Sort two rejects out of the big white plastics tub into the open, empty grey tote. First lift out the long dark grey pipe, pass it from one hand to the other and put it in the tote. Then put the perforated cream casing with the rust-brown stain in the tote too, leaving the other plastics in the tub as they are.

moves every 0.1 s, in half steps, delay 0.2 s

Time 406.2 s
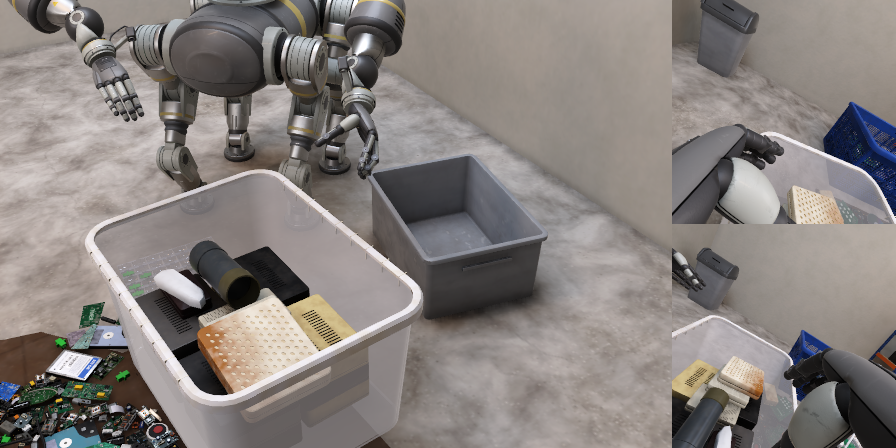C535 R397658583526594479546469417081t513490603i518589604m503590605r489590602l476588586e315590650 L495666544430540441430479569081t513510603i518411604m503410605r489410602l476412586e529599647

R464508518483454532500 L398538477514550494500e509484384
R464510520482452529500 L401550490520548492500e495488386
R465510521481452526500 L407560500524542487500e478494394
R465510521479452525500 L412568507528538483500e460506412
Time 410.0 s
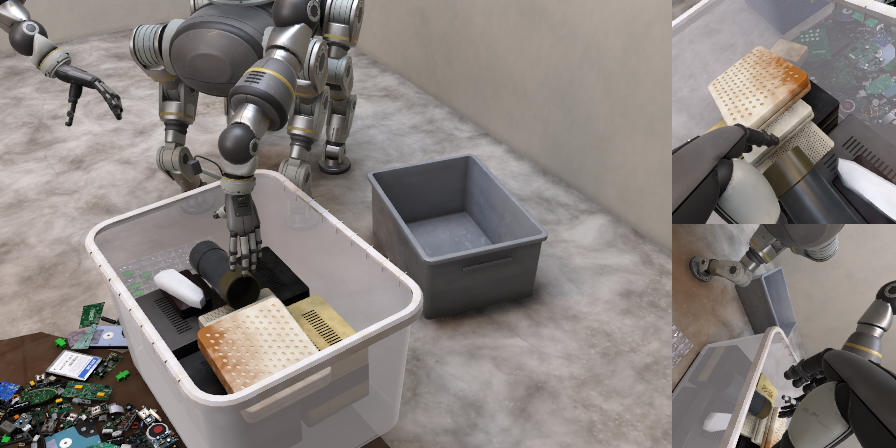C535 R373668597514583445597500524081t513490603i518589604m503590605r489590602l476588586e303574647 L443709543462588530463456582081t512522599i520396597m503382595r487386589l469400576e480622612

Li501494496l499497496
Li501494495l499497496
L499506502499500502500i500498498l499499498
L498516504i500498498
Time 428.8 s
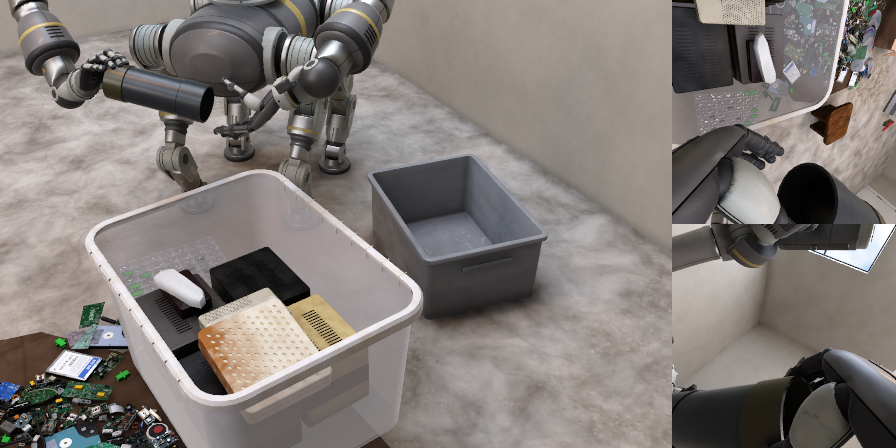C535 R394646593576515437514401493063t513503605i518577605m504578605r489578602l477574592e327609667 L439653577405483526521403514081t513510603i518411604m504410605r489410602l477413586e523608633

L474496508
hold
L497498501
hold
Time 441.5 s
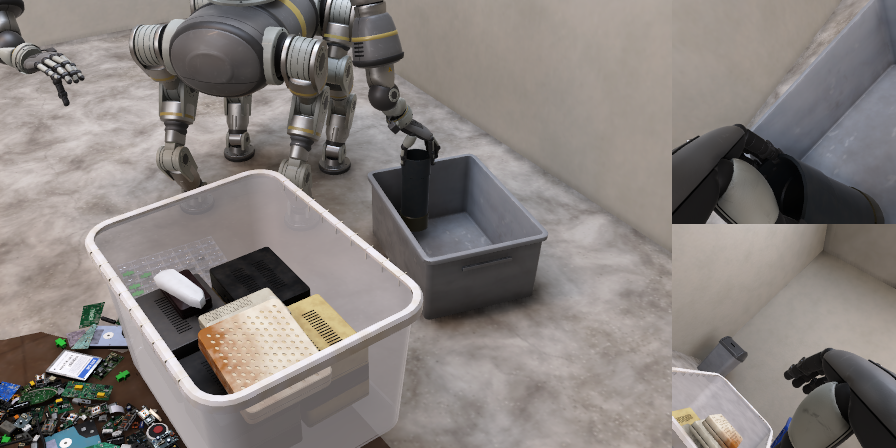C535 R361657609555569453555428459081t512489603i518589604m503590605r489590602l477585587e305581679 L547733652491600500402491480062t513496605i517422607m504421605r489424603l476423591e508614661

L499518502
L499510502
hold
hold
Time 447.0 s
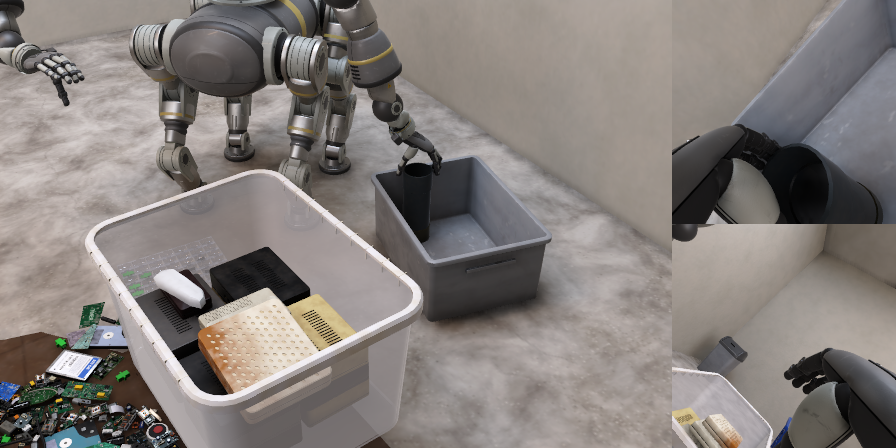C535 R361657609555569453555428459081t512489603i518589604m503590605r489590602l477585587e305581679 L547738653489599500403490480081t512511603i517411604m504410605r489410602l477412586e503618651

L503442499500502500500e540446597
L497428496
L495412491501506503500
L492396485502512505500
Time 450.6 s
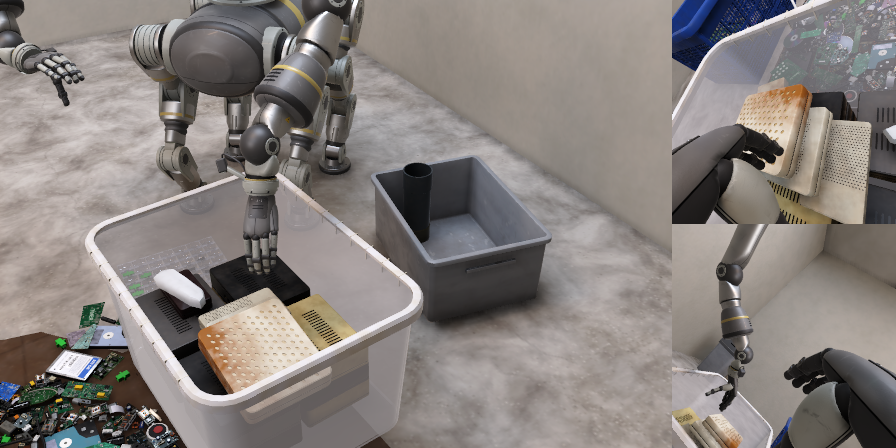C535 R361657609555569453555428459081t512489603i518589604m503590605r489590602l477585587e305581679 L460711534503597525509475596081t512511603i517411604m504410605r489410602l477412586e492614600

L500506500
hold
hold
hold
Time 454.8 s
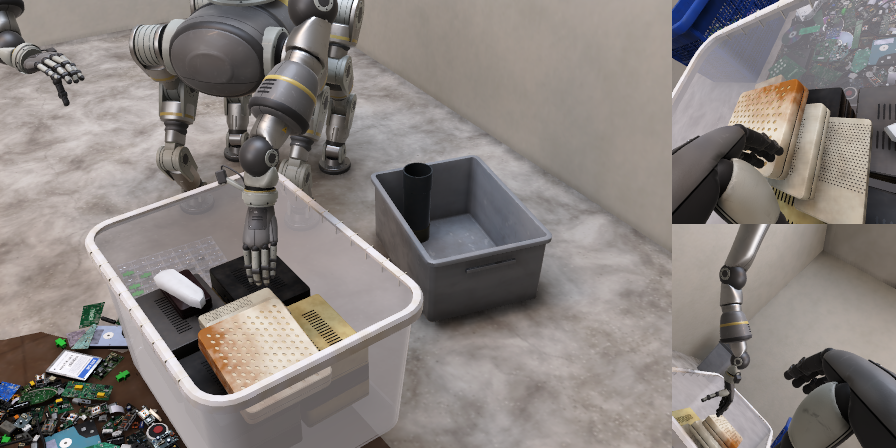C535 R361657609555569453555428459081t512489603i518589604m503590605r489590602l477585587e305581679 L459713534503597525509475596081t512511603i518404601m504401603r488401599l475410584e489614599

Li501494496m500487492r498487489
Li501494496m500490494r498489490l498496497
Li501494496m500493496l498496496
Li501494496m500495497r500496497l498496496
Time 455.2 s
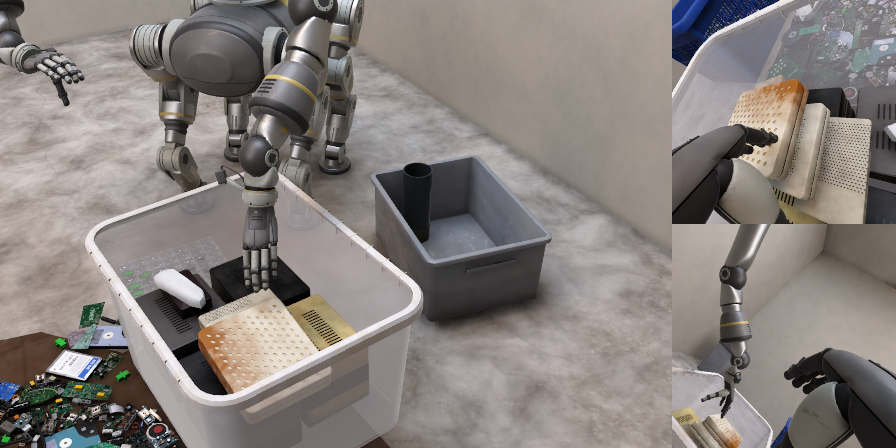C535 R361657609555569453555428459081t512489603i518589604m503590605r489590602l477585587e305581679 L459713534503597525509475596081t512511603i521395596m503383594r486384587l472407582e489614599

Li500495495m500495496l499496496
Li500495495m500495496l499496496
Li500493494l499496496
Li501492491m500497497r500500499l499496496
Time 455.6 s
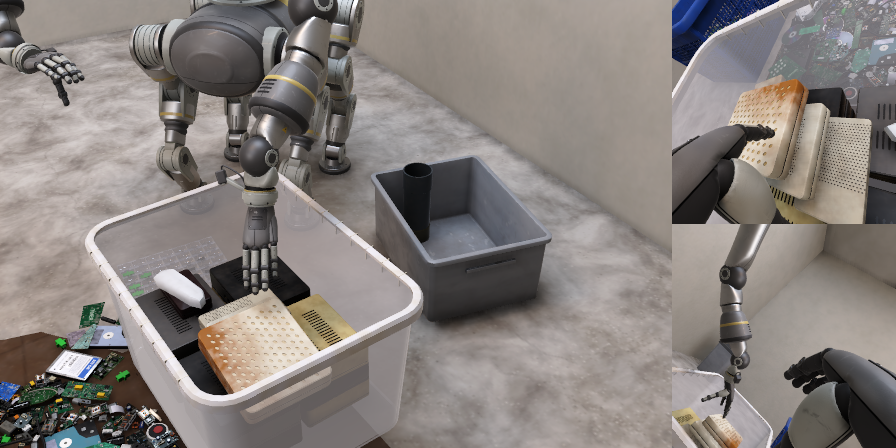C535 R361657609555569453555428459081t512489603i518589604m503590605r489590602l477585587e305581679 L459713534503597525509475596081t512511603i522389591m503376590r485378582l471404580e489614599

Lm500498498
Lr500500499l498496496
L499502497l498496496
Ll498496496
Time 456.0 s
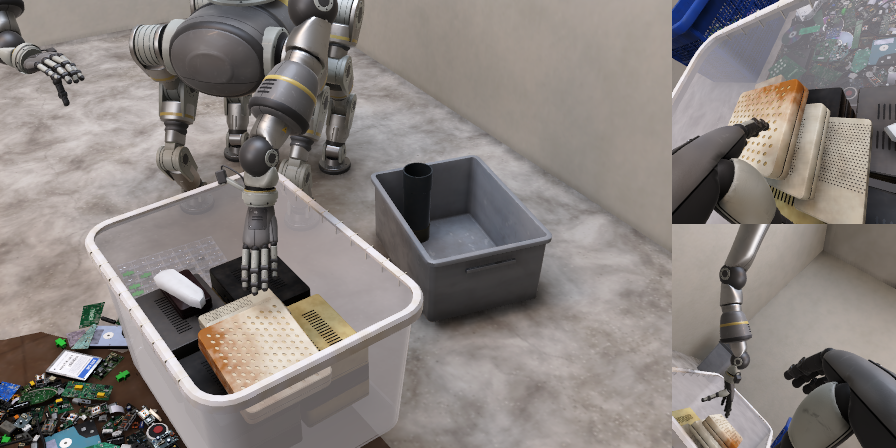C535 R361657609555569453555428459081t512489603i518589604m503590605r489590602l477585587e305581679 L459713534503597525509475596081t512511603i522381582m503372586r485378582l470402578e489614599

L498500499l499496496
Ll499497496
Ll499497496
hold
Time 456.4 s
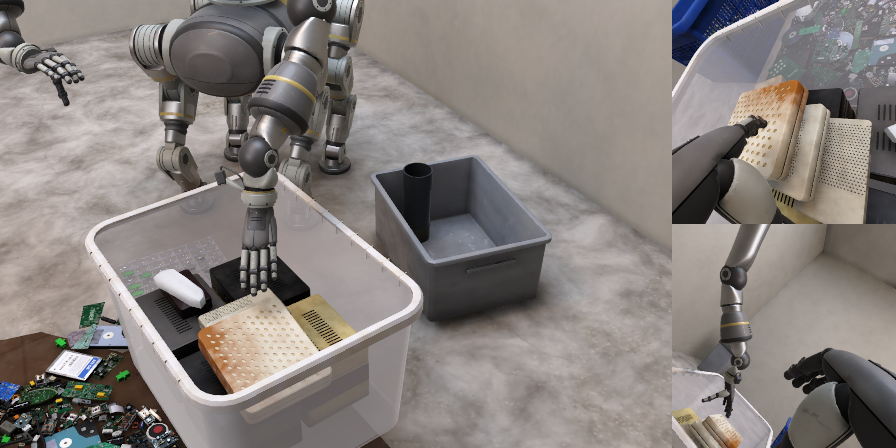C535 R361657609555569453555428459081t512489603i518589604m503590605r489590602l477585587e305581679 L459713533503597525509475596081t512510603i522380581m503371585r485378581l468396572e488614598

hold
L510516503500498500500
L519532507500494500500
L516542508500494500500
L511542505500496500500
L505534504
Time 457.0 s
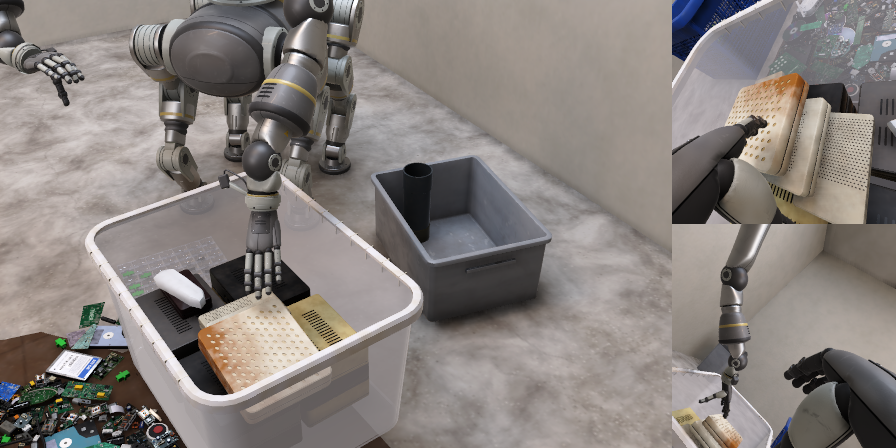C535 R361657609555569453555428459081t512489603i518589604m503590605r489590602l477585587e305581679 L462718534503597525506475597081t512510603i522380581m503371585r485378581l468396571e483615597

L501522503
hold
L500502500
Lm501500500
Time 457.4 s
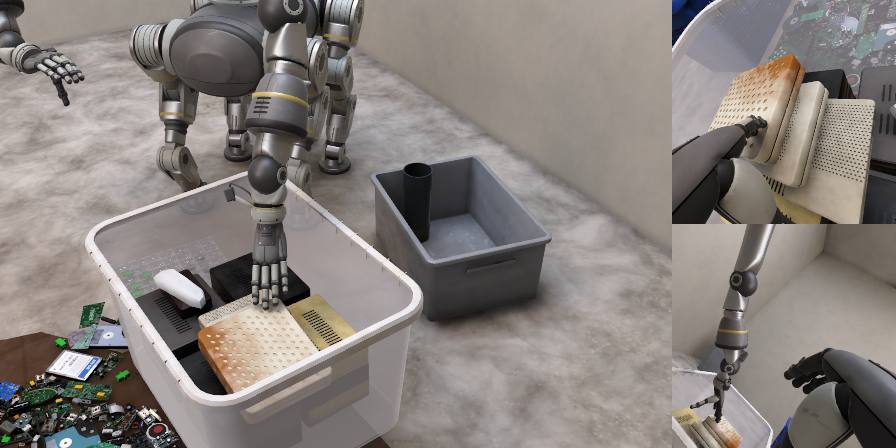C535 R361657609555569453555428459081t512489603i518589604m503590605r489590602l477585587e305581679 L462724535502597525505475597081t512510603i522380581m503371585r485378581l468396571e472613592

Lm501501501
Lm501502503
Lm501504505
Lm501505506
Lm501504505
Lm500511509
Lm500512510
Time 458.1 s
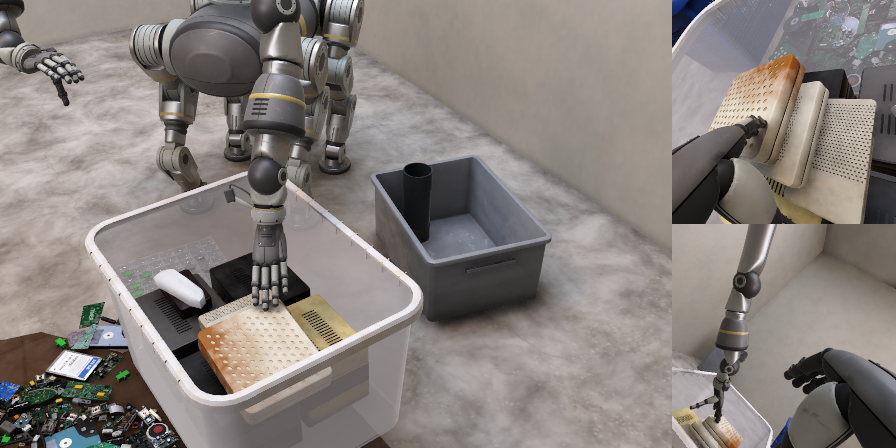C535 R361657609555569453555428459081t512489603i518589604m503590605r489590602l477585587e305581679 L463724535502597524505476597081t512510603i522380581m504372587r485378581l468396571e472613592

hold
Lm500509508
hold
hold
hold
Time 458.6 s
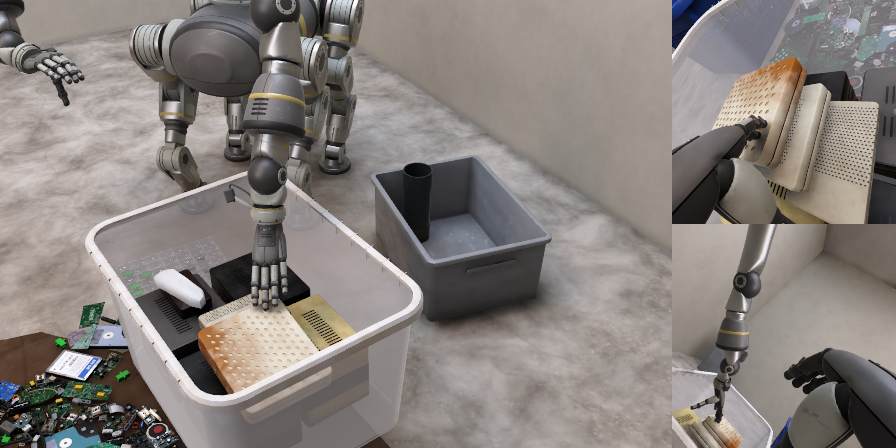C535 R361657609555569453555428459081t512489603i518589604m503590605r489590602l477585587e305581679 L462724534502597523505477597081t512510603i522380581m503375590r485378581l468396571e471613592

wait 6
L505504513
L507502521
L515502529
L517502533
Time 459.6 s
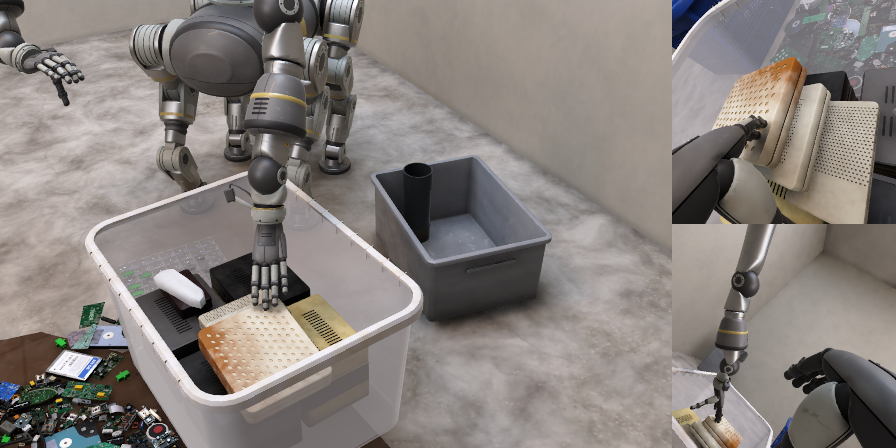C535 R361657609555569453555428459081t512489603i518589604m503590605r489590602l477585587e305581679 L463723536502597523505477597081t512510603i522380581m503375590r485378581l468396571e476614595

L516502532
L512502526e534502517
L507502517e520498505
hold
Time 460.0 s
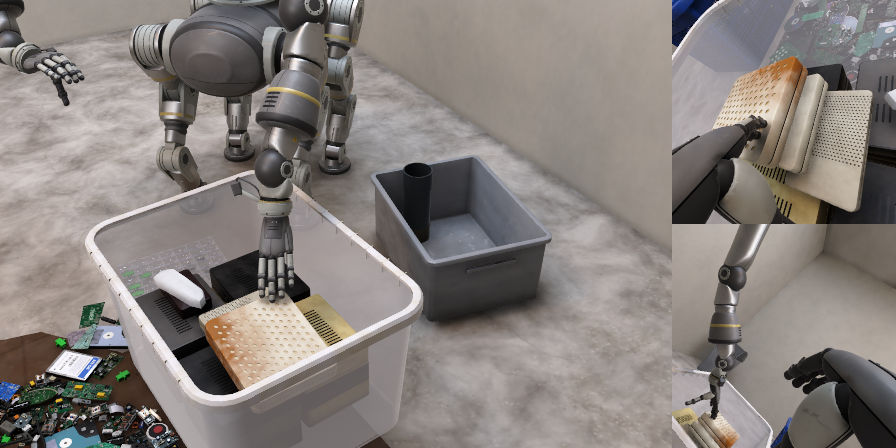C535 R361657609555569453555428459081t512489603i518589604m503590605r489590602l477585587e305581679 L466723540502597523505477597081t512510603i522380581m503375590r485378581l468396571e486616601

hold
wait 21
L503506508
L504508511
L509508522
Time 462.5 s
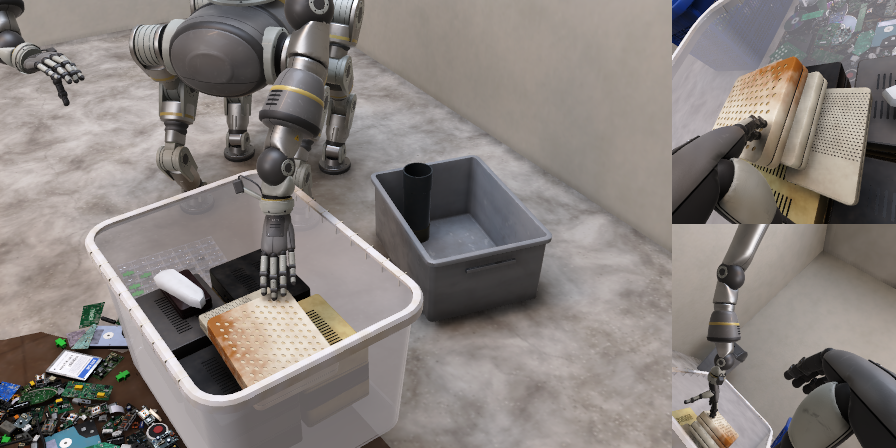C535 R361657609555569453555428459081t512489603i518589604m503590605r489590602l477585587e305581679 L466723541502597523505477597081t512510603i522380581m504376590r485378581l468396571e487616601

L514506531
L517504533
L517502530
L512490521
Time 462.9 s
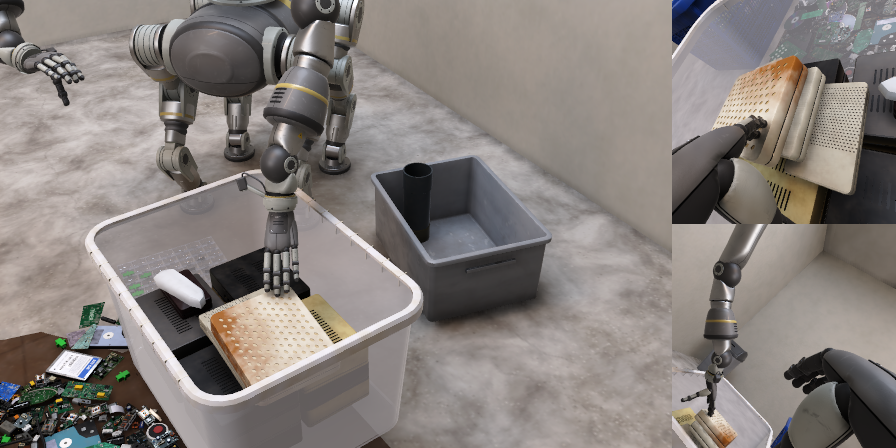C535 R361657609555569453555428459081t512489603i518589604m503590605r489590602l477585587e305581679 L468723545502597523505477597081t512510603i522380581m504374589r485378581l468396571e491617605

L509478509
L505470498
L503468495m500505503
L500480496m500503502
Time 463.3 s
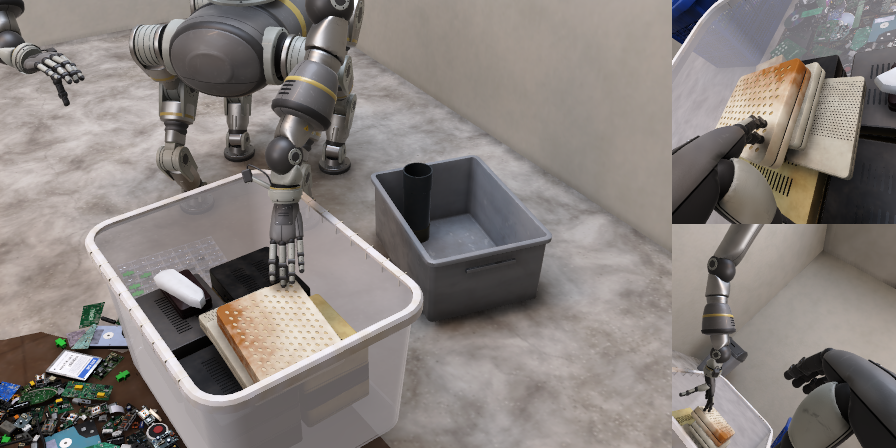C535 R361657609555569453555428459081t512489603i518589604m503590605r489590602l477585587e305581679 L470719547502597524505476597081t512510603i522380581m504383597r485378581l468396571e498616608

hold
L500498500
hold
hold
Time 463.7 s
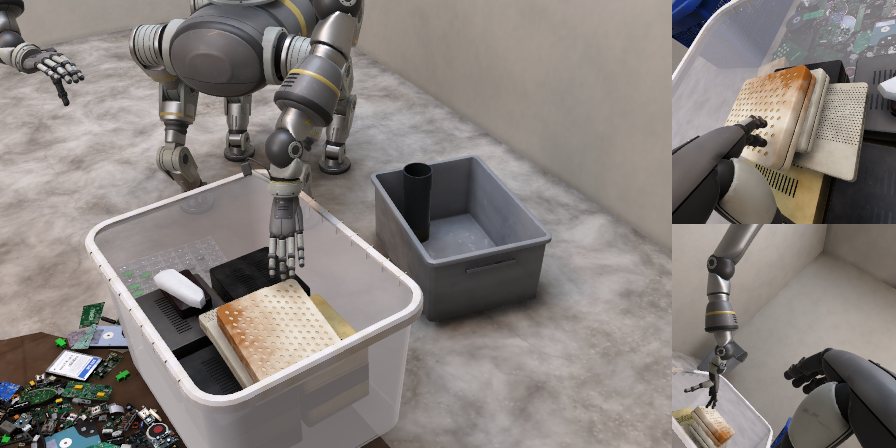C535 R361657609555569453555428459081t512489603i518589604m503590605r489590602l477585587e305581679 L470716546502597525505475597081t512510603i522380581m504386599r485378581l468396571e501615608

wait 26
Lm500498498
Lm500486488
hold
Lm500489490
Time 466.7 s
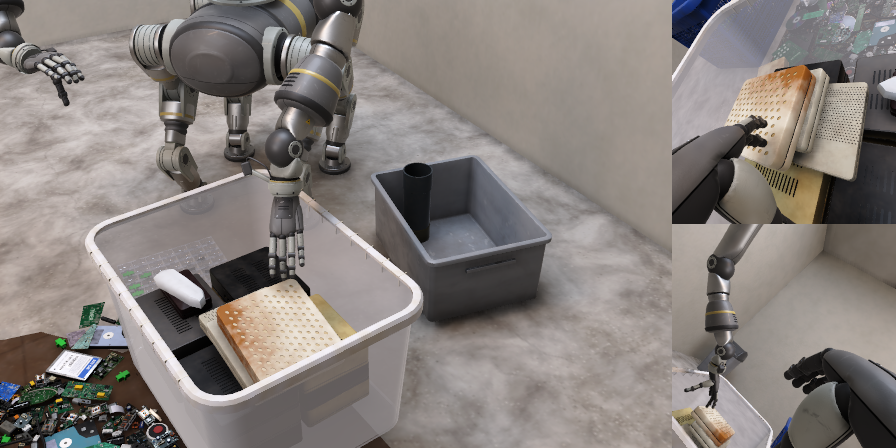C535 R361657609555569453555428459081t512489603i518589604m503590605r489590602l477585587e305581679 L470716546502597525505475597081t512510603i522380581m504382596r485378581l468396571e501615608

hold
hold
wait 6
L491504491
L480508481502500501500
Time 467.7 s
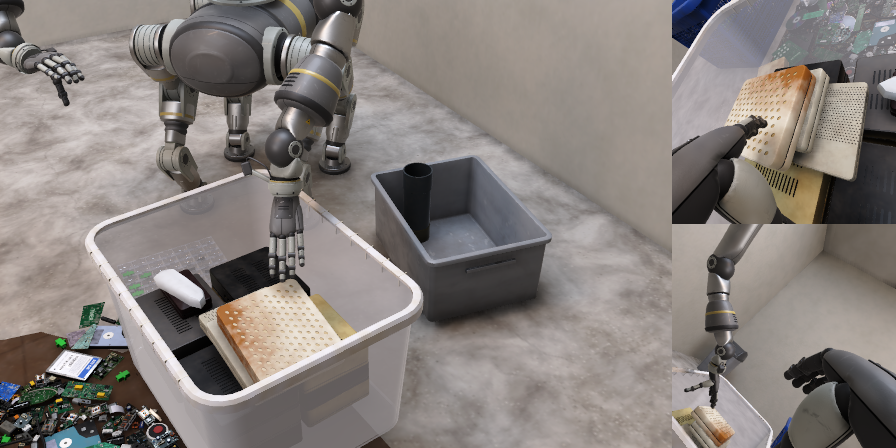C535 R361657609555569453555428459081t512489603i518589604m503590605r489590602l477585587e305581679 L470716546502597525505475597081t512510603i522380581m503371586r485378581l468396571e501615608

L470512474
L467518475503498499500
L475522483
L486522493
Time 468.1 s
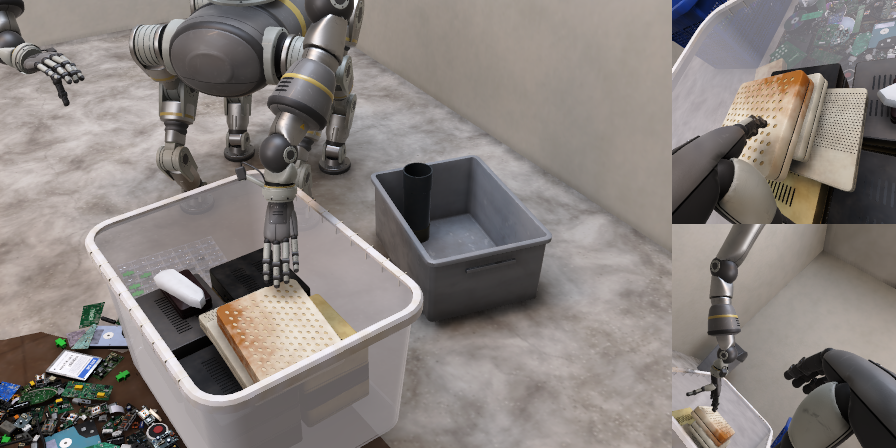C535 R361657609555569453555428459081t512489603i518589604m503590605r489590602l477585587e305581679 L466718542502597526505474596081t512510603i522380581m503371586r485378581l468396571e492616603

L496520500
L497514501
hold
hold
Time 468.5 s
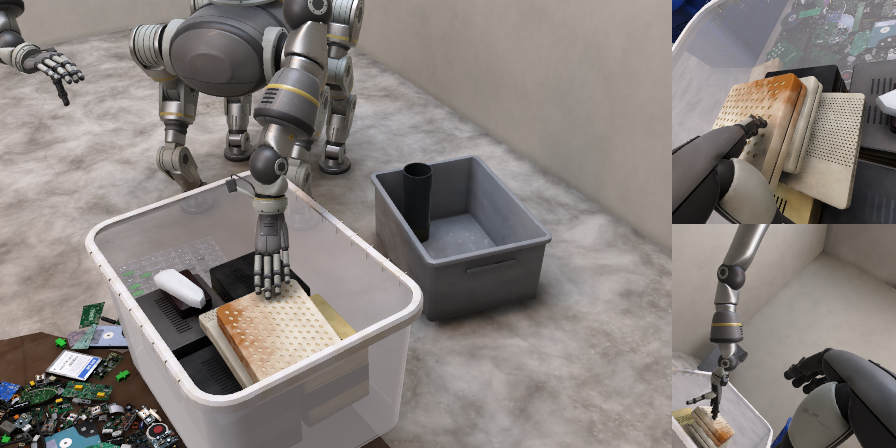C535 R361657609555569453555428459081t512489603i518589604m503590605r489590602l477585587e305581679 L463722541502596527504473596081t512510603i522380581m503371586r485378581l468396571e484616600

L499502502m500501501
Lm501501500
Lm501500499
Lm501502501
Lm500505505
